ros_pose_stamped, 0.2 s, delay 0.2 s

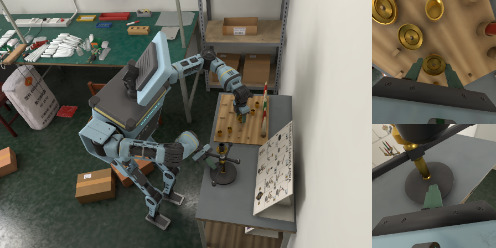R 463 49 32, 81 -24 -53, -29 -96 -1, 0. L 464 431 55, 0 -1 -100, 82 -58 1, 55. Base. Camera 950 -772 1445, -41 54 -73, 86 49 -12
right_pose: {position: {x: 0.4630, y: 0.0489, z: 0.0319}, orientation: {x: 0.866, y: -0.129, z: 0.478, w: 0.066}}
right_gripper: {position: 0.0000}
left_pose: {position: {x: 0.4637, y: 0.4309, z: 0.0549}, orientation: {x: 0.889, y: 0.459, z: 0.000, w: 0.004}}
left_gripper: {position: 0.0553}
base: {forward: 0.0000, left: 0.0000, turn_left: 0.000}

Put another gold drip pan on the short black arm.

right_pose: {position: {x: 0.4635, y: 0.0485, z: 0.0305}, orientation: {x: 0.867, y: -0.129, z: 0.476, w: 0.066}}
left_pose: {position: {x: 0.4877, y: 0.3630, z: 0.0976}, orientation: {x: 0.905, y: 0.426, z: 0.000, w: 0.004}}
left_gripper: {position: 0.0419}
